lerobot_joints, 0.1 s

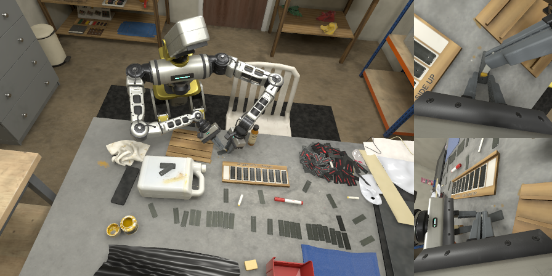R joints 72 10 -99 111 16 -67 127, 409 139 752, 62 52 -58, 7 -78 -62, 1. L joints 79 59 -93 111 -88 64 -36, 411 183 715, 3 -34 -94, -100 -9 0, 23. Torso joints 242. Base. Camera 1096 -170 1848, -56 18 -81, 25 97 4
{"right_j1.pos": 71.7, "right_j2.pos": 9.5, "right_j3.pos": -98.6, "right_j4.pos": 111.5, "right_j5.pos": 16.4, "right_j6.pos": -67.0, "right_j7.pos": 127.0, "right_grip.pos": 1, "left_j1.pos": 78.9, "left_j2.pos": 59.0, "left_j3.pos": -93.0, "left_j4.pos": 110.7, "left_j5.pos": -88.1, "left_j6.pos": 63.7, "left_j7.pos": -35.9, "left_grip.pos": 21, "t1.pos": 242.2, "forward.pos": 0.0, "left.pos": 0.0, "turn_left.pos": 0.0}

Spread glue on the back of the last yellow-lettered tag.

{"right_j1.pos": 71.0, "right_j2.pos": 7.1, "right_j3.pos": -98.3, "right_j4.pos": 109.2, "right_j5.pos": 16.2, "right_j6.pos": -67.3, "right_j7.pos": 126.9, "right_grip.pos": 0, "left_j1.pos": 78.8, "left_j2.pos": 59.0, "left_j3.pos": -93.1, "left_j4.pos": 110.6, "left_j5.pos": -88.1, "left_j6.pos": 63.6, "left_j7.pos": -35.9, "left_grip.pos": 12, "t1.pos": 242.1, "forward.pos": -0.2, "left.pos": 0.0, "turn_left.pos": 0.0}
